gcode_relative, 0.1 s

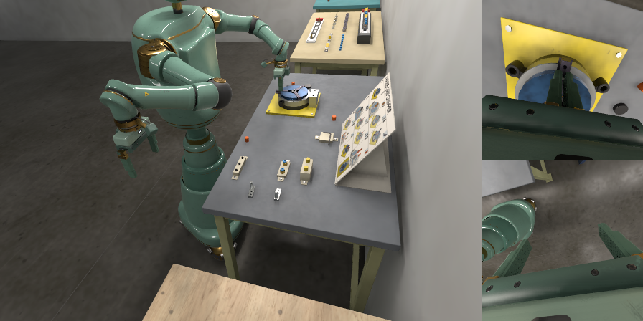R 162 -579 274, 0 0 -100, 0 -100 0, 110. L 376 303 90, 0 0 -100, 0 100 0, 5. Base. Camera 705 -1123 805, -30 71 -63, 94 32 -10

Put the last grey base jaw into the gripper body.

T2 G91 G1 X2.2 Y0.0 Z0.0 A0.0 B0.0 C0.0 S0.0
